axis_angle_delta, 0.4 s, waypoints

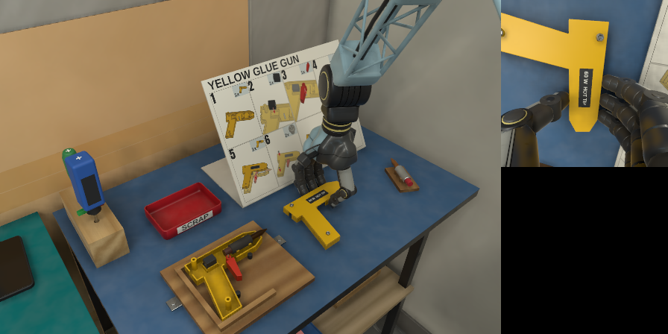R 667 -389 775, 5 1 -100, 100 -8 5, 43, tips 0 -34 175, 30 32 178, 0 32 178, -30 32 178. Camera 233 230 1407, 59 -53 -60, -67 -74 -1

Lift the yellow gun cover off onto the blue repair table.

position: 0.0 0.0 -0.1; rotation: 0.29 -0.95 -0.14 0.2; gripper: 6.1; thumb: 0.0 -1.1 0.1; index: 0.0 1.0 0.0; middle: 0.0 1.0 0.0; ring: 0.0 1.1 0.0
